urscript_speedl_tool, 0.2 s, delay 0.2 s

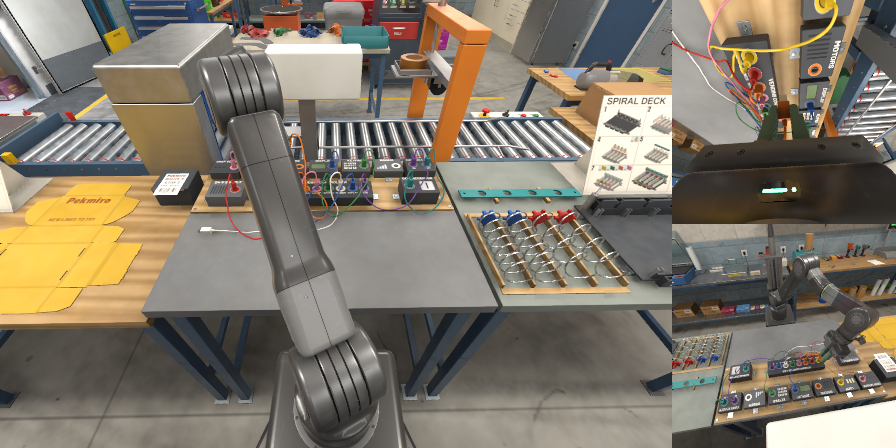R -148 429 772, 40 92 0, -1 0 100, 17. Base. Head 0 45. Camera 1452, 0 71 71, 100 0 0

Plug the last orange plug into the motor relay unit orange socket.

speedl(in_tool([0.062, 0.110, 0.118, 0.01, -0.46, -0.04]), a=5)
rq_move(255)
set_base([0.000, 0.000, 0.00])
set_head([0.00, 0.00])
